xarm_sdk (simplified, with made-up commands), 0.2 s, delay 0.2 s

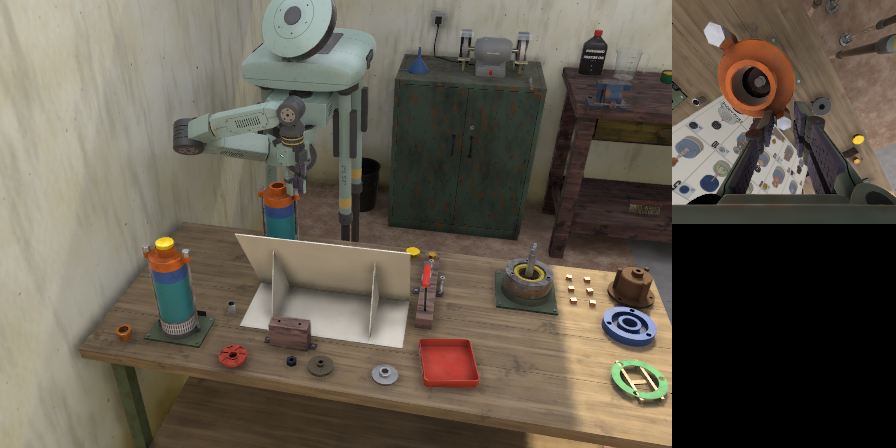R 447 53 286, 0 0 -100, -82 57 0, 25. Base. Camera 1956 509 1142, -83 -18 -53, -21 98 0
arm.set_servo_cartesian([447.1, 53.1, 285.8, 179.8, -0.1, -124.9])
arm.set_gripper_position(175)
base.move(0.0, 0.0, 0.0)

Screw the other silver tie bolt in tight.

arm.set_servo_cartesian([447.2, 52.8, 285.5, 179.8, -0.1, -125.0])
arm.set_gripper_position(55)
